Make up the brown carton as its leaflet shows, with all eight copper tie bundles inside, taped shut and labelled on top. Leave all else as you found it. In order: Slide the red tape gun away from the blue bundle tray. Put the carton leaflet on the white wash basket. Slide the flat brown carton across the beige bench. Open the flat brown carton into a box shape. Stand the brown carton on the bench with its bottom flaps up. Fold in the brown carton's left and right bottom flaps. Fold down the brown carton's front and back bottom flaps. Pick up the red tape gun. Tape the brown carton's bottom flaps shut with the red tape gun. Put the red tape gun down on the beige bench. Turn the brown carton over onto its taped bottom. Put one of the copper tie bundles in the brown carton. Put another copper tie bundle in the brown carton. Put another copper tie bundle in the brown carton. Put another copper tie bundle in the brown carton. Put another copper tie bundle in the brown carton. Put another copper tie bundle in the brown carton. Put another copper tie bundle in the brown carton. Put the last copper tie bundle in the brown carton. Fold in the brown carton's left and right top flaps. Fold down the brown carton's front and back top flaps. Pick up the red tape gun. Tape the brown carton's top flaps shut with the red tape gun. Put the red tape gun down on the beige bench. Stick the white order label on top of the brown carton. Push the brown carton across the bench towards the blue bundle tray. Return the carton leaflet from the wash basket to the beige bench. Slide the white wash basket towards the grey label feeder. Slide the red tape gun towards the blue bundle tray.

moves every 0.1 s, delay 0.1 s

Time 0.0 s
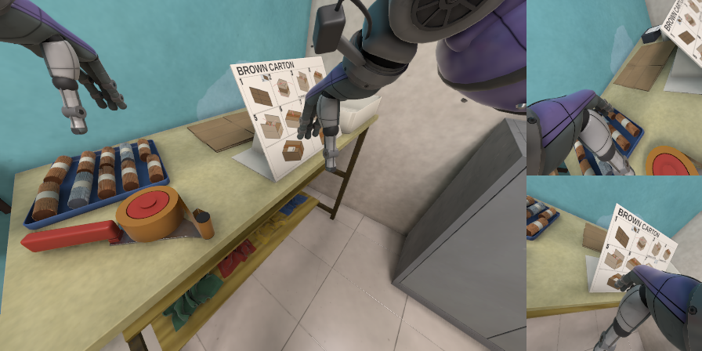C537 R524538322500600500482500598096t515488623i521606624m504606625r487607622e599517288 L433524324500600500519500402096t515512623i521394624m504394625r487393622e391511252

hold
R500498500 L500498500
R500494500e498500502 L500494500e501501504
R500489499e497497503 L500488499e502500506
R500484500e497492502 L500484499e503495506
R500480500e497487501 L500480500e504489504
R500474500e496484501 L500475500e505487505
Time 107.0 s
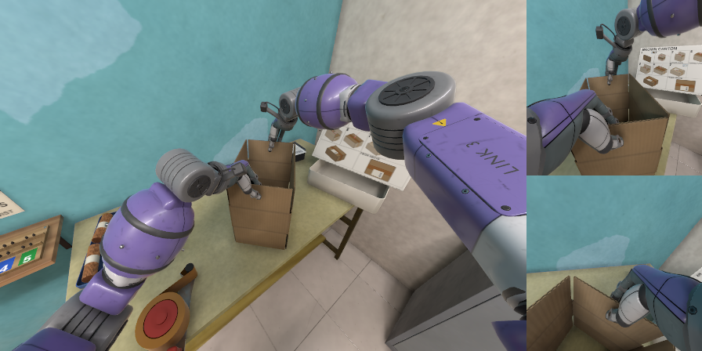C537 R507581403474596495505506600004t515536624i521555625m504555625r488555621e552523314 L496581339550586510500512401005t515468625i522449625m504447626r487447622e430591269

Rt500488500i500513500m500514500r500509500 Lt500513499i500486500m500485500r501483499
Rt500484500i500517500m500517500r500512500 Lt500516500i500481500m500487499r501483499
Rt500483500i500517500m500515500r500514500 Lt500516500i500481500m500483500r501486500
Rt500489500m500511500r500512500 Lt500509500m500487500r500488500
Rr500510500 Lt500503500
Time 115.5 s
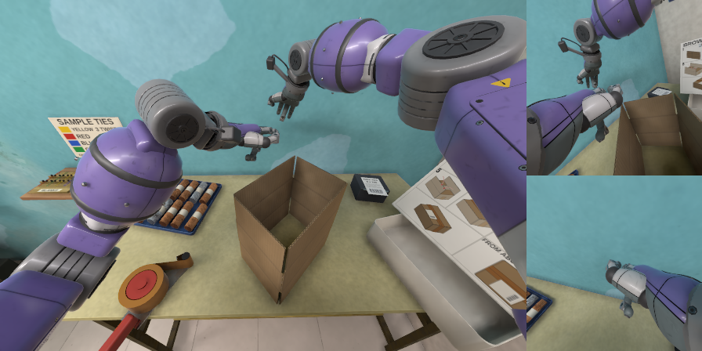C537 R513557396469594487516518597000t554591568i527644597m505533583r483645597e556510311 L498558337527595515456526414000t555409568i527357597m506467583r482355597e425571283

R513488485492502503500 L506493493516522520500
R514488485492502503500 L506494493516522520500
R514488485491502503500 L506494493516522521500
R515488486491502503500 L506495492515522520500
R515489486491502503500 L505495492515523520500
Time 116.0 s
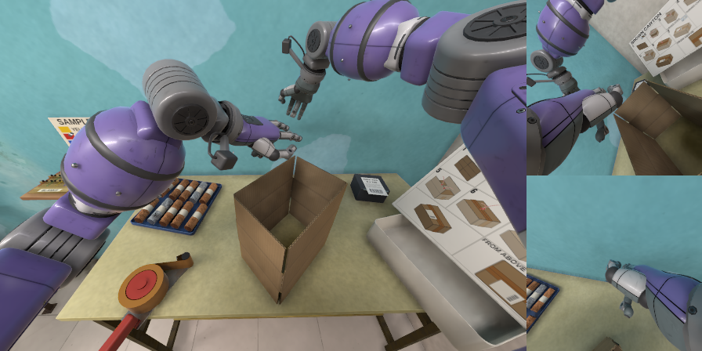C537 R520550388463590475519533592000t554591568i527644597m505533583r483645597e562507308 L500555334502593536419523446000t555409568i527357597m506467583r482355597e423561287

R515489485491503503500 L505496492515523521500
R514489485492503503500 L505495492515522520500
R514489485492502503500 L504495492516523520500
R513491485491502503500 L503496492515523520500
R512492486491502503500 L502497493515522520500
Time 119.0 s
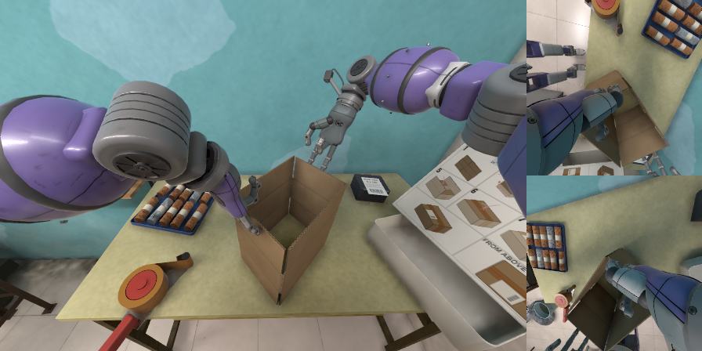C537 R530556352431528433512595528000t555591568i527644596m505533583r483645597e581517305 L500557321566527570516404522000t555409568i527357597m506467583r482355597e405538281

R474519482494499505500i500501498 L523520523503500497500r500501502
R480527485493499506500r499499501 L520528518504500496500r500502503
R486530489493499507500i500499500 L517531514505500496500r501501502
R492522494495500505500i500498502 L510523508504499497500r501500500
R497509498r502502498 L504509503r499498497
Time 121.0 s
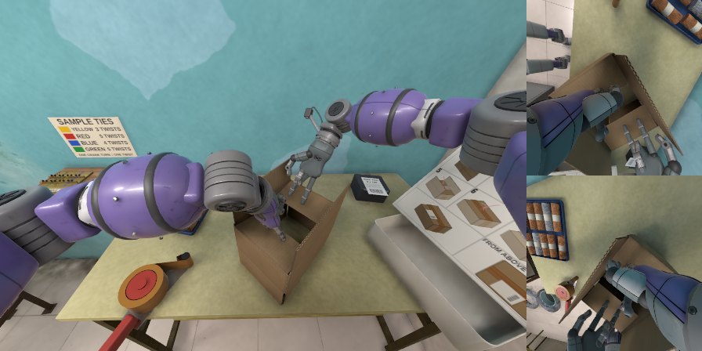C537 R519575342432519429505598522000t555591568i527644597m505533583r480646596e585525305 L513576330564524573513403520000t555409568i526356596m506467583r482352594e418551287

R499524497511502490500r509504493 L502524503489501510500
R500529497514502488500r505504494 L501530502486501513500r502496494
R503530499515502487500r497504494 L500530499485501514500r492496494
R508528500515502487500r489504494 L497528496485501514500r487496494
R510527500515502487500r487503494e509496493 L495526494485501514500r487497494
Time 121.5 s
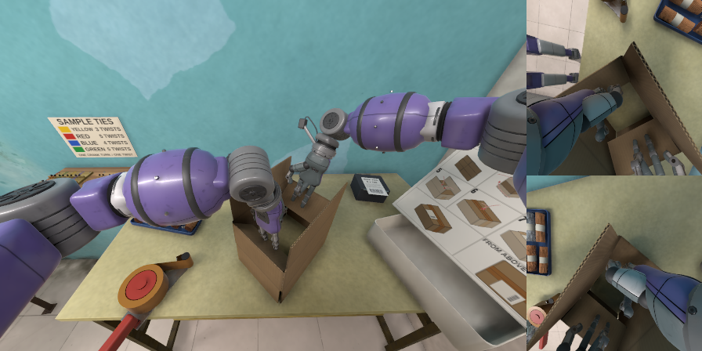C537 R519588341436544437523589540000t554591568i527644597m505533583r488647596e588523303 L514589331559549565530413539000t555409568i526356597m506467583r487353595e425550291

R508517500510502491500r487503494e507500495 L496517495490500509500r487497494
Rr489503494 Li501499499r491497494
Rr496504494 Li502498497r498496494
Rr505505494 Li503497496r508495494
Rr512505494 Li504496495r512495494
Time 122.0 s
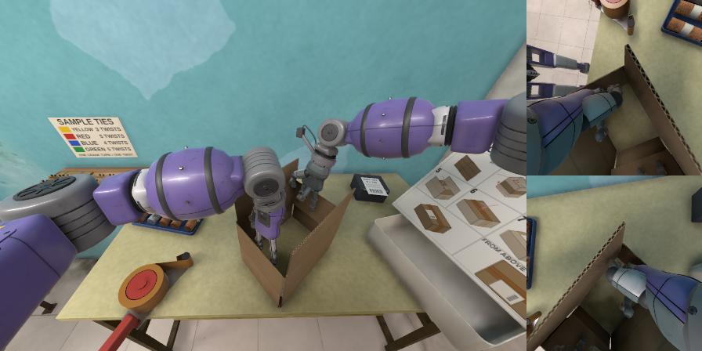C537 R521594341440558445532581549000t554591568i527644597m505533583r473646595e590522301 L512596329553562558539422548000t555409568i527358598m506467583r473351592e430550293

R501494501r512505494 L500493500i502496495r512496495
R501473501r512504493 L499473500i499497495r512498497
R501451500501499500500r508504493 L499452500i495498497r510501500
R502440498501498500500r501504494 L498442501500499500500i494499499r503503504
R503445495501495500500r492504494e502476491 L497446503499496500500i497502503r495506508
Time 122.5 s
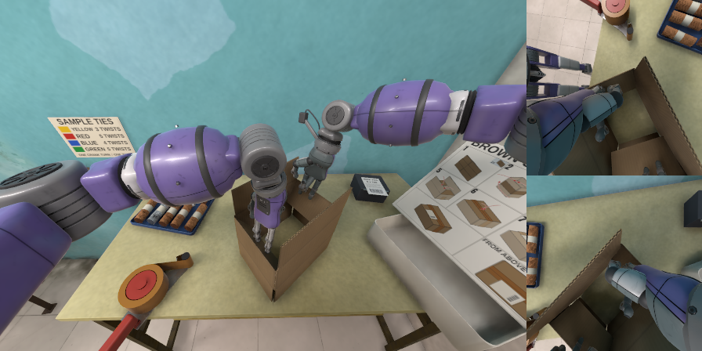C537 R522581341440558445532581550000t554591568i527644597m505533583r492649592e592519299 L512583329553562558539421548000t555409568i526354593m506467583r492349589e430545293

R507447492502491500500r491500500 L493448508498492499500i501503504r492506508
R511451487503486500500r494497504 L488452513496487498500r494504505
R517459479505480501500 L482460518495480497500i502501501r497501502
R522467473507474502500r499500500 L478468523494474497500
R525480469507470502500 L475480526493471497500
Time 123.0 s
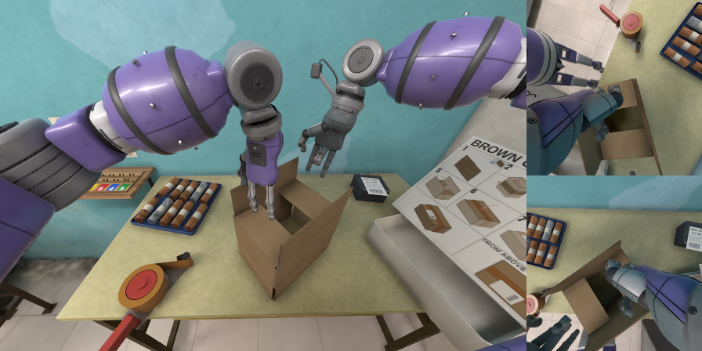C537 R527559335451561438522578559000t555591568i527644597m505533583r483646596e595509293 L507560334543564564527423558000t555409568i526357597m506467583r483355597e431531294

R526492468508469501500 L474491528493470496500r499501500
R527500466508468501500r500501499e523509479 L472499530493468496500
R527504466508468502500e524510476 L471503530493467496500
R526505465508468502500 L472505528493468496500
R526506465508468501500 L472506529493469496500
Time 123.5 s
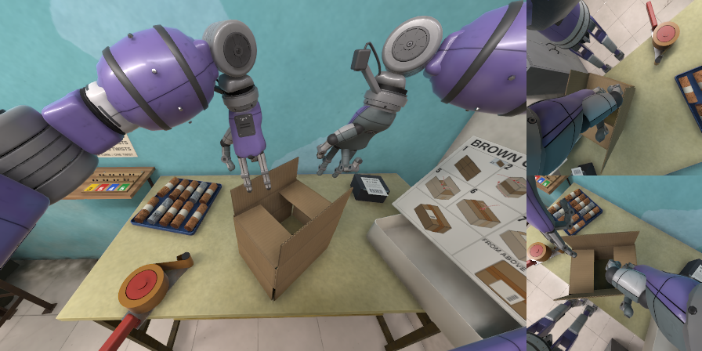C537 R542554318486570430483568572000t554591568i527644597m505533583r482647595e607513283 L492556348511571570486432572000t555409568i527357597m506467583r482356597e431528294

R527506465508468501500r500499501 L472507530493469496500
R525510467508470501500 L474508529493471497500
R521520472506476501500r500499501 L478513524494476498500
R516533478504482501500r500498502 L483521518496481498500
R511545486502488501500 L489529512498488498500
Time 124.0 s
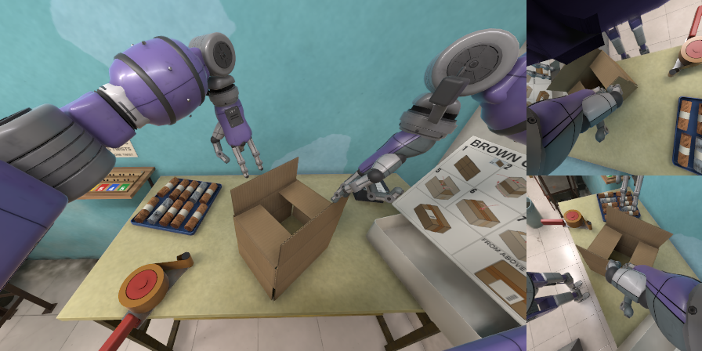C537 R556562301520580443444557561000t554591568i527644597m505533583r482646596e617523270 L476562363480580556444444561000t555409568i527357597m506467583r482355597e436528296

R506546492502492500500r500499501 L494529507499493499500
R503530496 L497519503
L499507501
hold
L500500500500500500500
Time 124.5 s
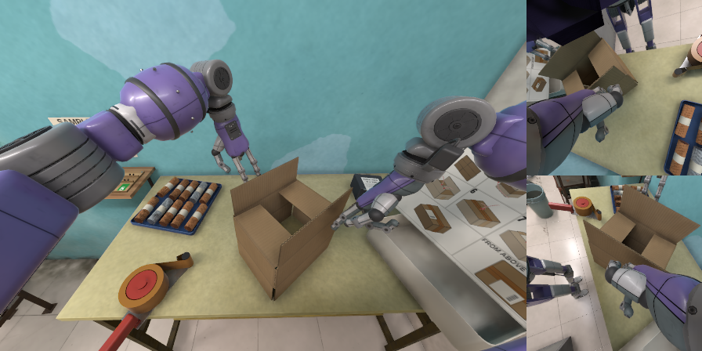C537 R559576298525581447438555556000t554591568i527644597m505533583r482645598e621530264 L474571366476581553438445556000t555409568i527357597m506467583r482355597e437533296

R495504500500502500500 L503500502500502500500
R482517497500509500500 L513500509500509500500
R473525494500514500500 L523501511500514500500
R479520494500511501500 L530502500499511499500
R490510497500505501500 L531505487498505499500e507502501
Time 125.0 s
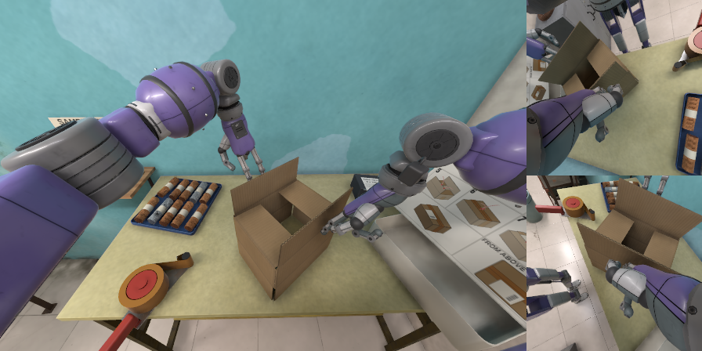C537 R551583296518581444446556564000t555591568i527644597m505533583r482645598e619530267 L480571369483582555446446564000t555409568i527357597m506467583r482355597e444532297

Re500497500 L532509483498502498500e504505501
R499501500500501500500 L533515485497501497500r500500501e509504501
Ri501504495 L534521489496501497500r501500501e515503500
R500499502i502507491r501504496 L532528492496501497500r500499500e516503501
R500498502i504510487r502506493 L524532495497501497500i496495496r498495495e512506501
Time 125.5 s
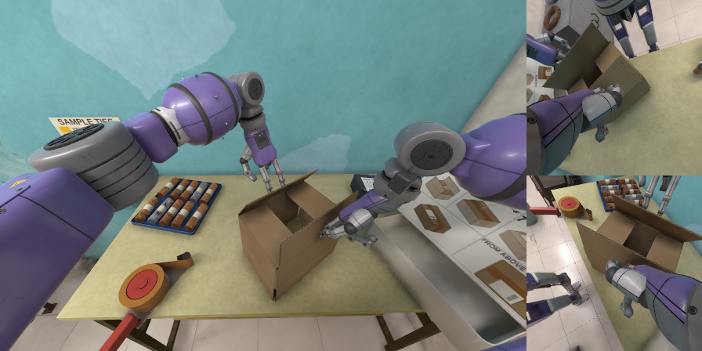C537 R550584295516581444448556565000t554591568i526640601m505533583r482643600e619529268 L495576362488584552446450568000t555409568i528361601m506467583r484359601e449533298

R500493502i504510487r502507492 L516532497498500497500i492494494e507510500
R500482501i505508489r503504494 L508524499499499498500i489492490r499498498e504510500
R501473499i504506492r501504494 L503516501500499499500i491496494r500499499
R502469498i502503496r499503495 L500510501i497496494r500499499
R499471501i499500501r498497503 L500508501i505496495
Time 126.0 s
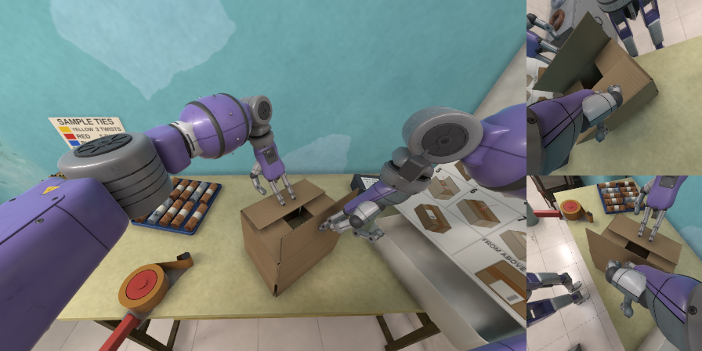C537 R551577294517581443448556565000t554591568i530647592m505533583r484649592e619528267 L501589361492587548445456571000t555409568i519356596m506467583r482354597e454536298

R489480509502500502500i496496506r497492509 Li512496495
R477491516502500502500i494492509r498491510 Li512496495
R468502516503500502500i494498502r499497505 L499503501i512497495
R464510514503500503500i496504494r502500501 Li512497494
R466518511504500504500i500506493r505506494 Li510497494
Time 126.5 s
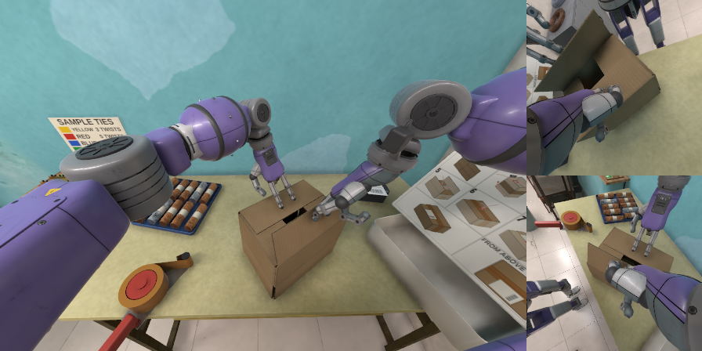C537 R542572299515583446447553567000t554591568i522638603m505533583r479637605e615522274 L501590361492587548444456570000t555409568i530353593m506467583r482353596e454537298

R471526511504500504500i506507492r509511488e485495521 Li503497494
R480533508504500504500i512509488r511512487 Li493496495
R488534506503500504500i506503497r511512486 Li489497496
R494522503i500499502r506510486 Li489497497
R499509501500499501500i496496505r497508489 Li488500500
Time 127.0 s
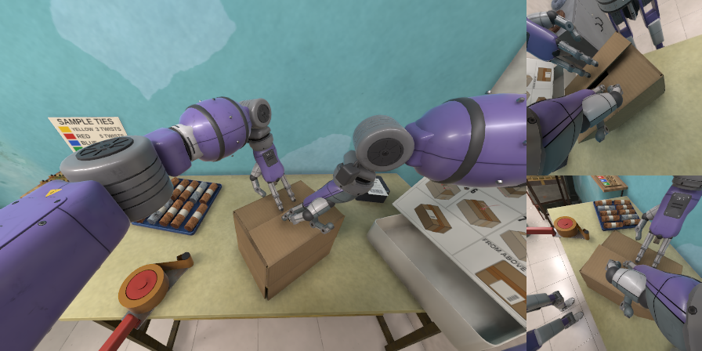C537 R531584303510587451446546570000t555591568i531648591m505533583r490646596e610521283 L501590360492588547445457571000t555409568i532350588m506467583r482353596e454537298

Ri497497504r488502497 Li488502503
Rr488495507 Li491507509
Rr489489514 Li499509512
R501489500r489488514 L500488502i508507510
R502470500r491488513 L499469503i511502504
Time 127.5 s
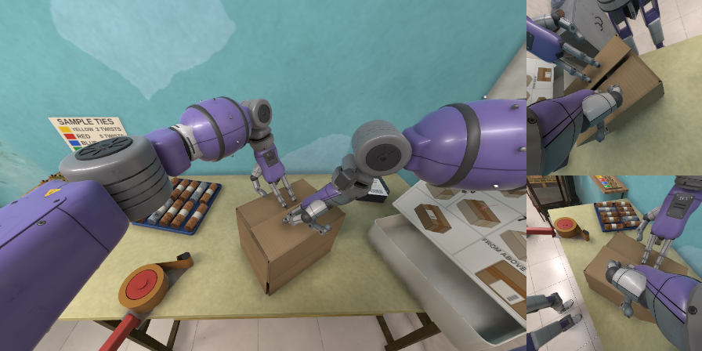C537 R530586304509588453445544571000t554591568i527644597m505533583r479649592e610522283 L502590360492588548444457571000t555409568i519355594m506467583r482353596e454537298

R502454500r498488512 L499453503i512497496
R501449500r507492508e497480496 L498449501i512497495
R500459499r512500501 L499460500i510497494
R500480499r509507494 L500481500i500499498
Rr502508492 Li493502503
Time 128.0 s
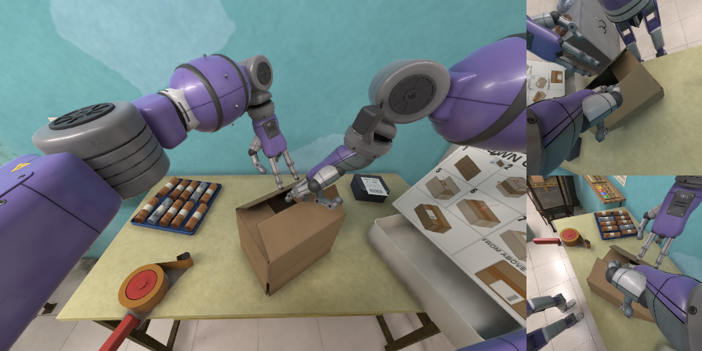C537 R531565303509587452445545570000t554591568i527644597m505533583r483637605e610515281 L501569361492587549444455570000t555409568i536354592m506467583r482353596e456527297

Rr498506494 Li492503505
Rr498503497 Li495503504
L499500500
hold
L498500500
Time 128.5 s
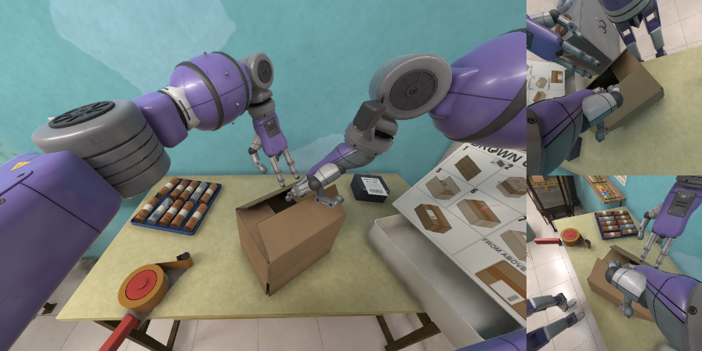C537 R531565303509587451445545570000t554591568i527644597m505533583r483645598e609515281 L501569361491587549444455570000t555409568i527357597m506467583r482353596e456526297

hold
hold
hold
Lt500501500i499500500r500499499
Lt511507507i497505506m500499499r500502502
Lt522528525i493517516m500497497r501528520
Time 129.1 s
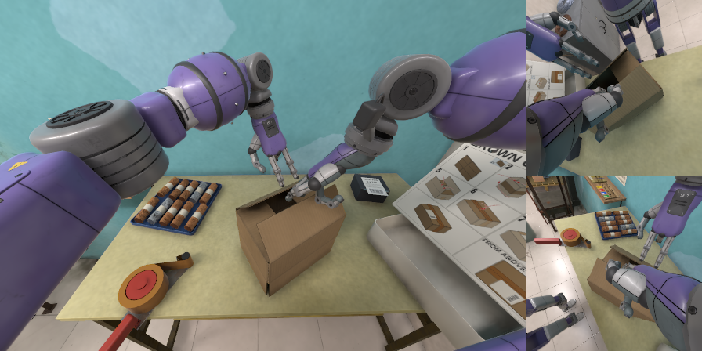C537 R531565303509587451445545570000t555591568i527644597m505533583r483645598e609515281 L501569361491587549444455570000t555409568i527357597m506467583r482353595e455526297

Lt512555544i491529523m500494495r505578520
Lt476577548i492529519m500493496r507598481
Lt445574531i495521511r506571452
Lt448549510m500497498
Lt472525498m500497497r501504482
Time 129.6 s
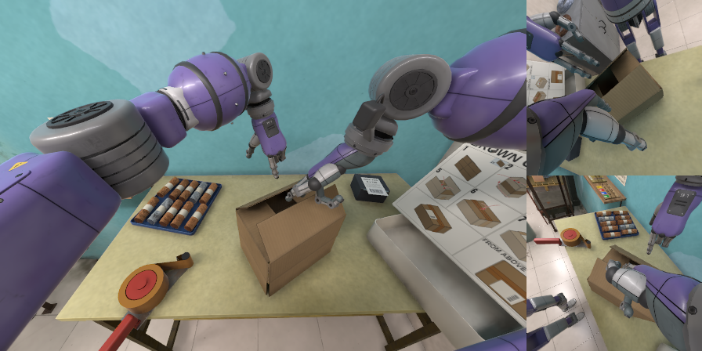C537 R531565303509587451445545570000t554591568i527644597m505533583r483645598e609515281 L501569361491587549444455570056t536497626i516392623m506459577r489459579e455526297

Lt490510497r501501493
Rt508493507i497479518m500513524r502470521 Lt495503499r500500495
Rt515477522i495449528m499547542r505444525
Rt507456539i495455523m500553536r504456517
Rt479436546i497475509m500537515r502480503
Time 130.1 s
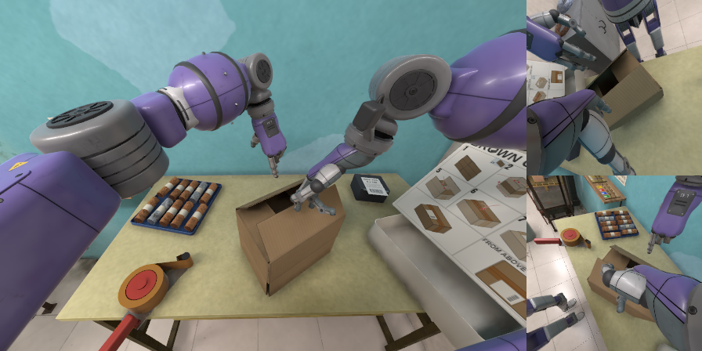C537 R531565303509587451445545570000t566577582i523609621m507561619r486603621e609515281 L501569361491587549444455570072t516512623i515394624m506456574r490460566e455526297

Rt451433536i499499502m498525501r501504500
Rt456445517i500507501m499522501r500510500
Rt471466501i500506500m499518500r500508500
Rt489481496r500506500
Rt495491497i500503499m500503500
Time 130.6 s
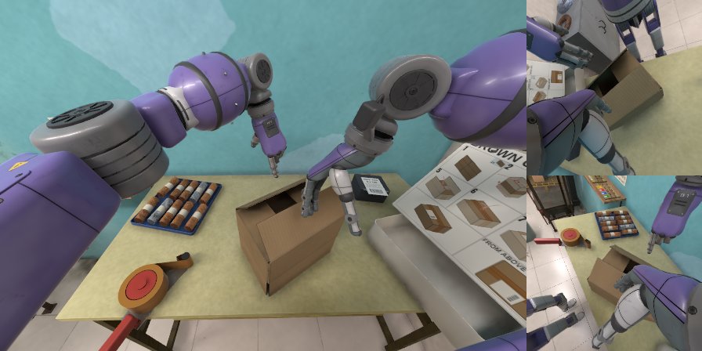C537 R531565303509587451445545570095t518494625i521603625m504604625r487604622e609515281 L501569361491587549444455570072t515512623i515394624m506456574r490460566e455526297

Rr500502500
R500494500 L500493500
R500480500 L500480500
R500473500 L501474500e509481496
R500483500 L500483499
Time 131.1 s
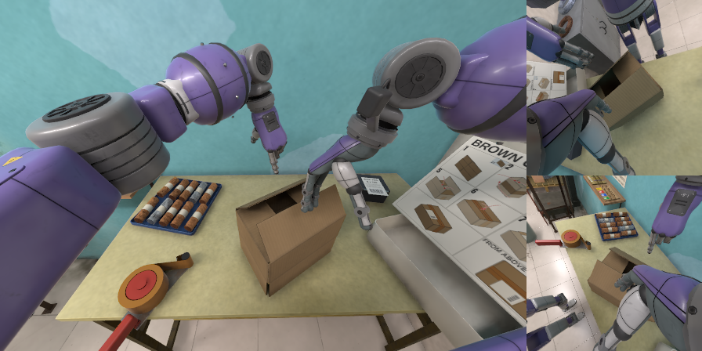C537 R531562303509587451445545570096t515488623i521606624m504606626r487607622e609514280 L501565361491587549444455570072t515512623i515394624m506456574r490460566e456524297

hold
hold
hold
hold
hold
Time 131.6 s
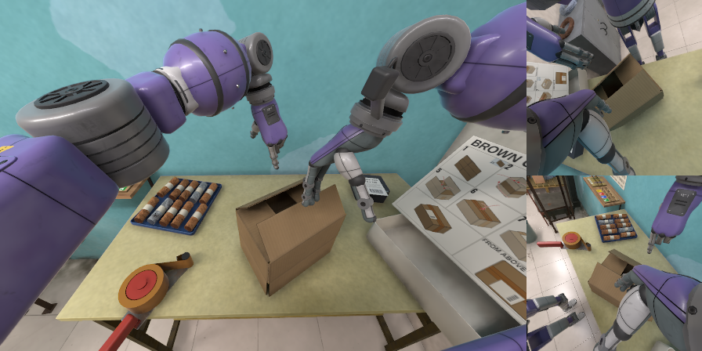C537 R531558303509587451445546570096t515488623i521606624m504606626r487607622e609513280 L501561361491587549444455570072t515512623i515394624m506456574r490460566e458521296

L501500500
hold
L501500500
hold
hold
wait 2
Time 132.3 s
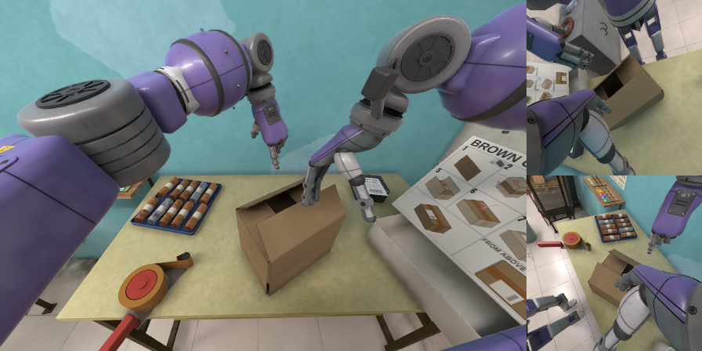C537 R531558303509587451445545570096t515488623i521606624m504606626r487607622e609513280 L501561361491587549444455570072t515512623i515394624m506456574r490460566e458521296

B500503499
B499507496
B499512493
B499516491
B499520489
B499524487
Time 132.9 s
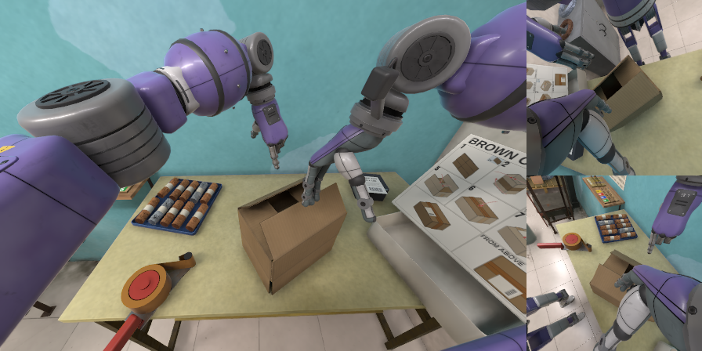C537 R530558303509587451445545570096t515488623i521606624m504606626r487607622e608513280 L501561361491587549444455570072t515512623i515394624m506456574r490460566e458521296

B499528485
B498532483
B498534482
B498536480
B498537479
